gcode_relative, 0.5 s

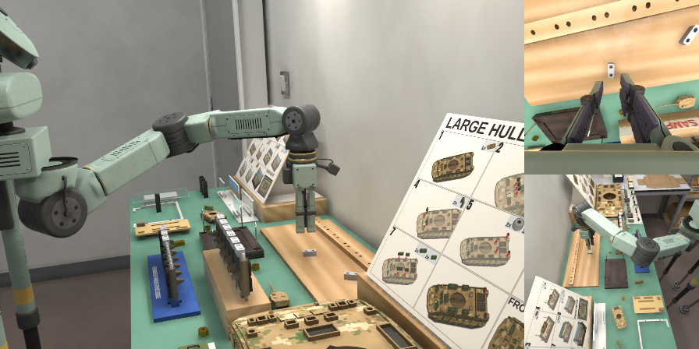R 782 -68 897, -1 0 -100, -20 -98 0, 28. Base. Camera 412 -1143 1275, 24 95 -22, 96 -26 -6

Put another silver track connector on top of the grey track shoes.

G91 G1 X7.1 Y-0.3 Z-27.9 A0.4 B0.0 C0.1 S27.8
